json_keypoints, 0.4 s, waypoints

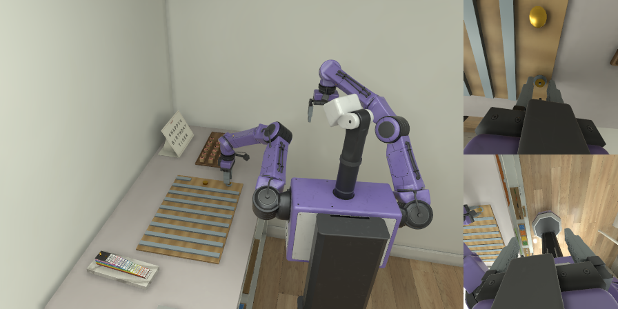R 489 29 1268, 0 0 -100, 0 -100 0, 94. L 539 428 893, 0 0 -100, 99 -17 0, 30. Base. Camera -972 280 1998, 84 7 -54, 9 -100 1
{"right": {"points": [489.0, 29.1, 1388.4, 489.0, 86.1, 1268.4, 489.0, -27.9, 1268.4]}, "left": {"points": [538.9, 428.2, 1012.8, 563.8, 423.8, 892.8, 514.5, 432.3, 892.7]}, "base": [0.0, 0.0, 0.000]}

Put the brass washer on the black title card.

{"right": {"points": [488.6, 29.5, 1388.5, 488.7, 86.4, 1268.5, 488.7, -27.6, 1268.5]}, "left": {"points": [539.0, 429.0, 1000.3, 564.0, 424.6, 880.3, 514.6, 433.1, 880.2]}}
